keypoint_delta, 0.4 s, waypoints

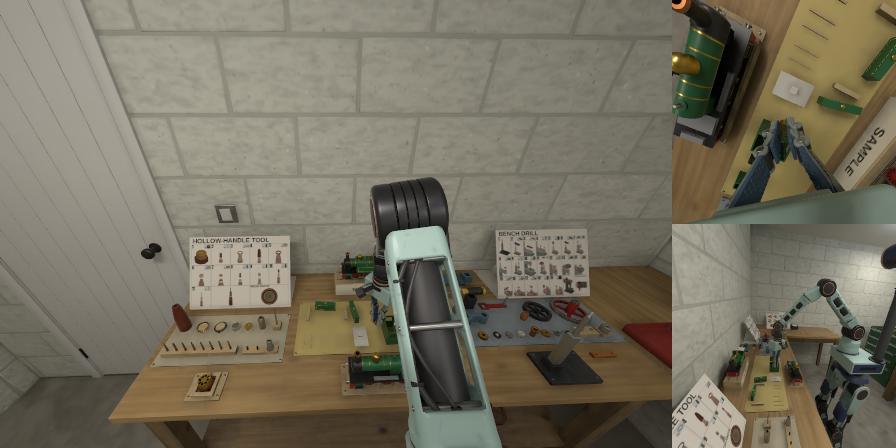R 144 664 530, 0 100 2, -68 -2 74, 12. Base. Camera 761, 0 48 88, 100 0 0

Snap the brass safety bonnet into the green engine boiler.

R516453407489499500522500492 B500500500
